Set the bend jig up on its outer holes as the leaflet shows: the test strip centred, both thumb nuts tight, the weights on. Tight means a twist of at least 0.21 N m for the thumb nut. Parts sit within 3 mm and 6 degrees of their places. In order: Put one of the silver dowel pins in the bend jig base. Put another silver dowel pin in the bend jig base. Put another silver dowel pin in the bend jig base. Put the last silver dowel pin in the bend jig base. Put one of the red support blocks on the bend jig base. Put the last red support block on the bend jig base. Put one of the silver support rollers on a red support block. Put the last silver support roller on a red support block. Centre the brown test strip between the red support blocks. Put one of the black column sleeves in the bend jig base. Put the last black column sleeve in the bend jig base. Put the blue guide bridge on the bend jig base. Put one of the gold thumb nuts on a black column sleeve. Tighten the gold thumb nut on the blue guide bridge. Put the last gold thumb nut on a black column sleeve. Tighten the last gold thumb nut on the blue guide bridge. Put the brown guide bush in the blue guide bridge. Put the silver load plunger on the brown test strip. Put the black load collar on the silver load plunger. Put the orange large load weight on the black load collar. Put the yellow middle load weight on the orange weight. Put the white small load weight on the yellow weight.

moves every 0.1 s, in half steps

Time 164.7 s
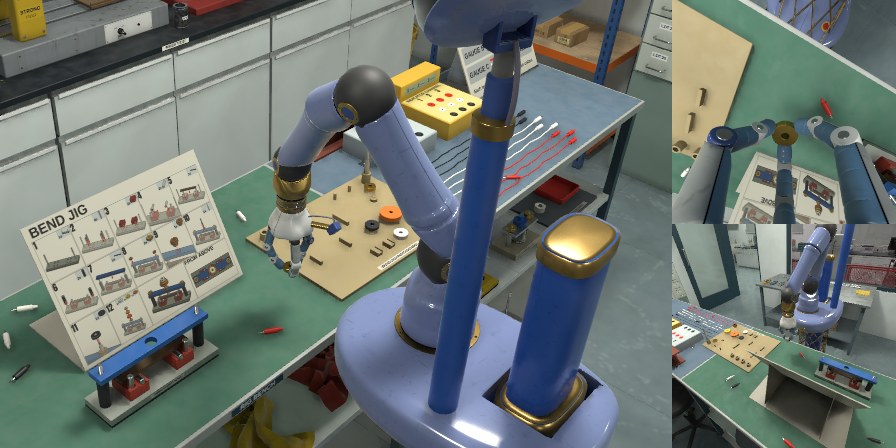C536 R485775598500600501430501428024t500481646i519511646m484510646e515652550

R410482410498428500500t500513494i484492492m517489490e502500463
R410482411498430500500i483491491m518489489
R410480411498432500500
R408480410498432500500
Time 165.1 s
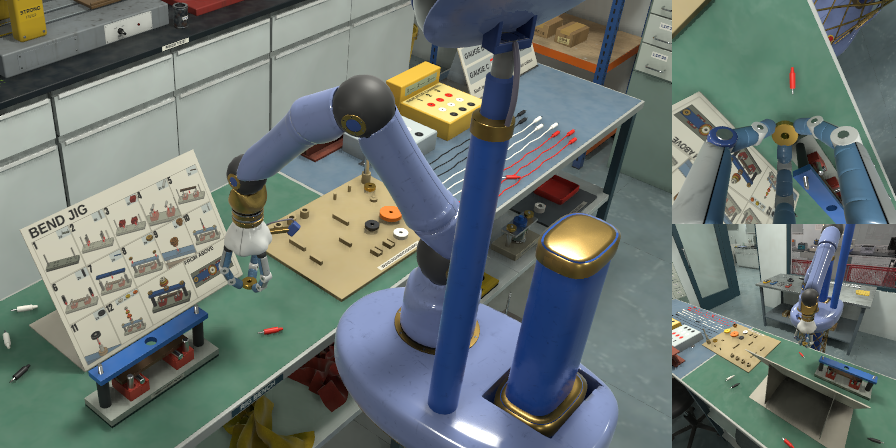C536 R464770576500600501483501402023t500481646i519510646m484510646e515653543

R408480410498432500500e481514471
R410480410500434500500e475518471
R410480410500436502500e473522473
R410480411498440502500e468528476
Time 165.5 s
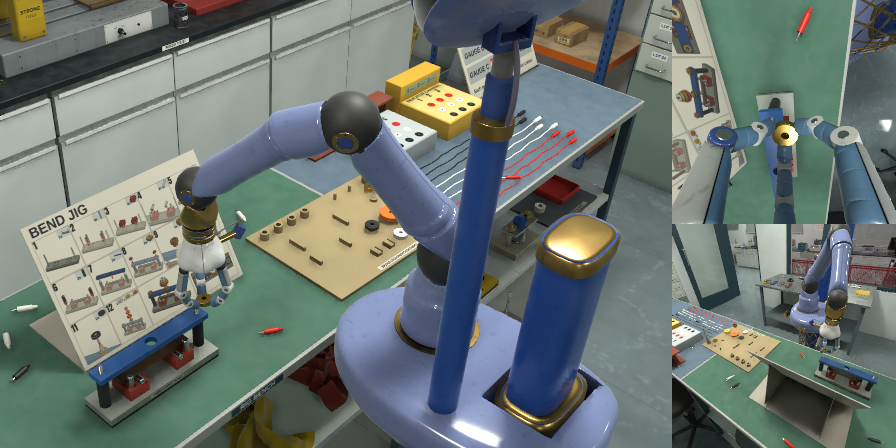C536 R446767558500600501526501403023t500481646i519510646m484510646e510657536

R408480412498442500500e462532478
R408480410498444500500e456538479
R408482410498448502500e454546480
R410482410498452502500e452554478
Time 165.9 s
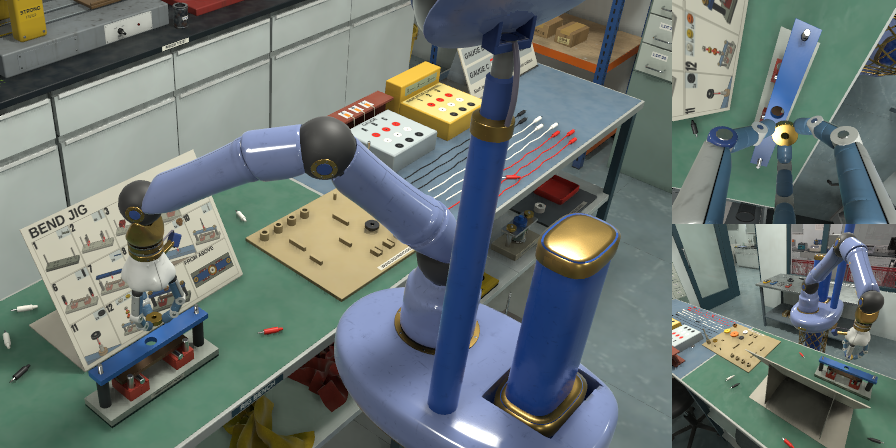C536 R424762536500600501567500425023t500481646i519510646m484510646e501665531

R410484411500456502500
R416500416500462502500
R426520426498468500500
R453538455498476500500
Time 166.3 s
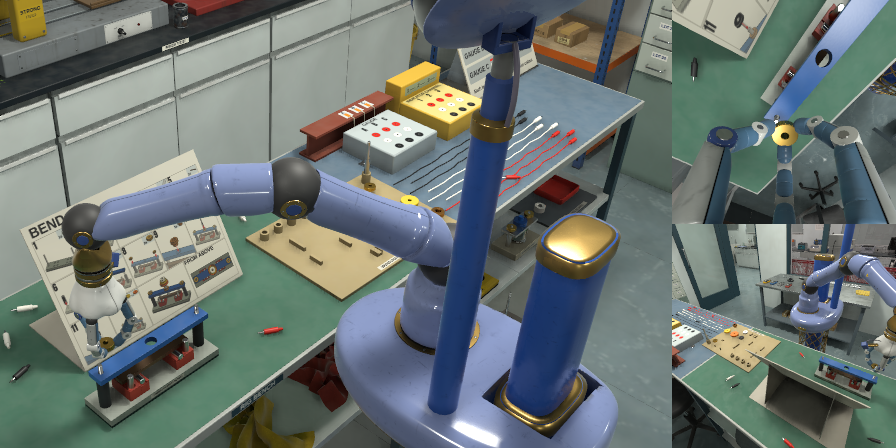C536 R408763519501600501584500446023t500481646i519510646m484510646e488682527

R478546484498486502500
R493530497
hold
R500502502
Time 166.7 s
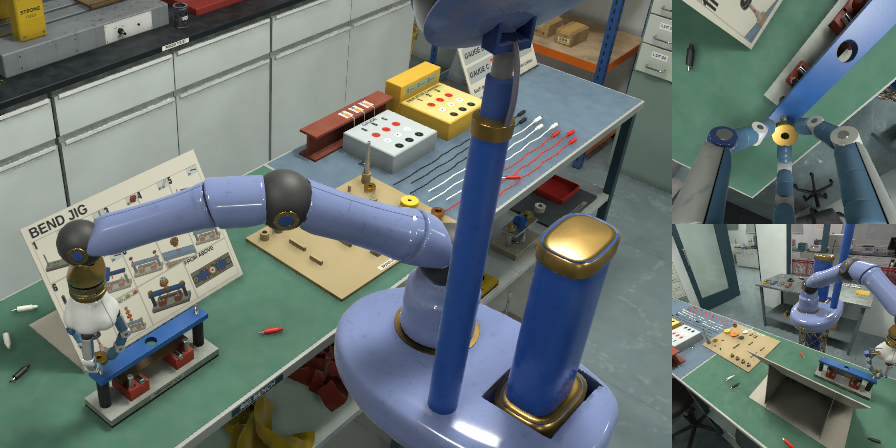C536 R406768518500600500586500450023t500481646i519510646m484510646e485687527

R500500502t501509496i488495495m513492493
Rt501509496
Rt501509496
Rt501509496
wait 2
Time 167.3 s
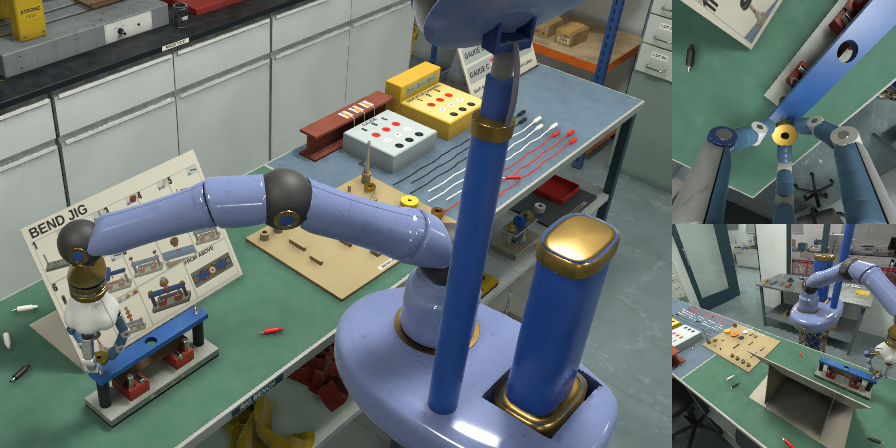C536 R406769518500600500586500449024t500480646i519510646m484510646e486687527

R500506500500500502500
R500512500501500504500
R500514500
R500514502
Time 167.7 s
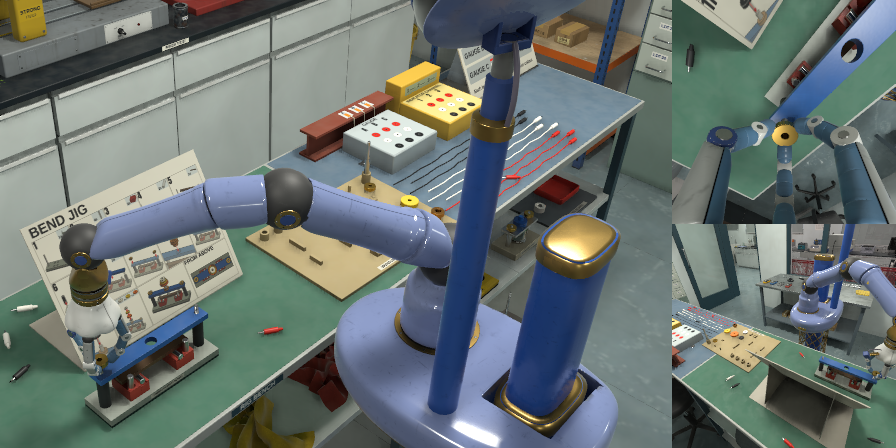C536 R406770518498600501586502449024t500481646i519510646m484510646e486686526

R500520502t501510496i487495495m514492493
R500526502t501511495i486494493m516490491
R500524500t501513495i484492493m518489490
Rt501514494i483492492
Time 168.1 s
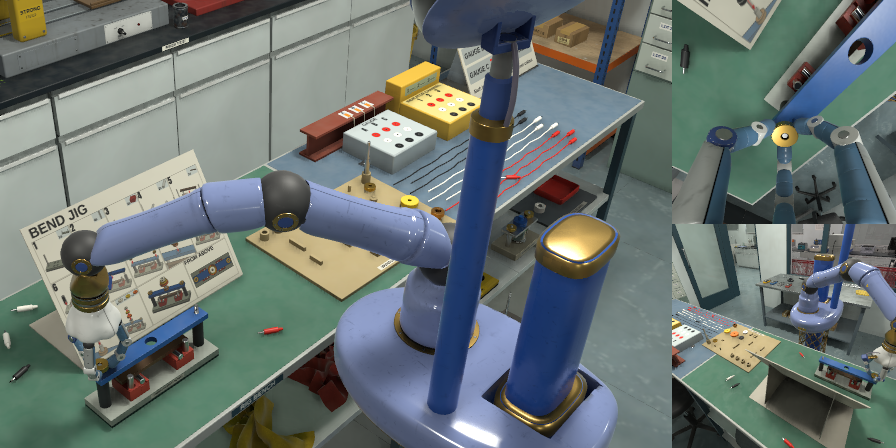C536 R406774519498600501586502449024t500480646i519510646m485510646e485687526

Rt501514493
Rt501515493
hold
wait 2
R500502502500544500500e501506485
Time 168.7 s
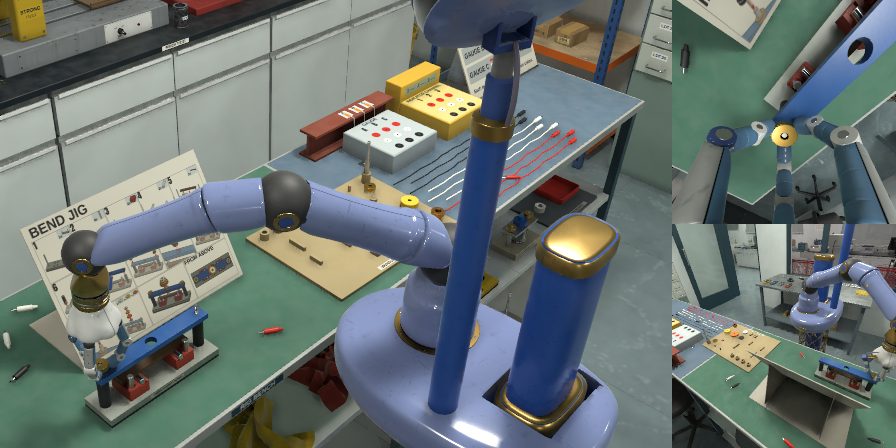C536 R406774519498600501586502449023t500480646i519510646m485509645e485687526

R501502504498590502500
R501500504498610502500
R501500504497612503500
R501500504497614503500
